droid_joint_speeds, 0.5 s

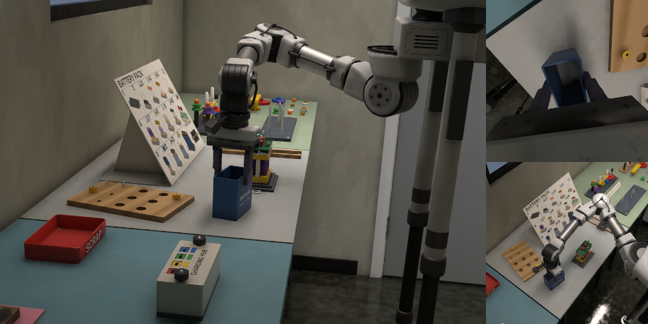R joints 32 104 -91 123 -79 82 12, 589 204 87, 0 0 -100, 98 -21 0, 58. Torso joints 588. Base. Camera 381 1662 548, 12 -95 -28, -99 -14 4

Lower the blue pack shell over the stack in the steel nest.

[0.16, 0.13, 0.30, 0.01, 0.27, 0.17, -0.14, 0.51, 0.000, 0.000, 0.000, 0.000]
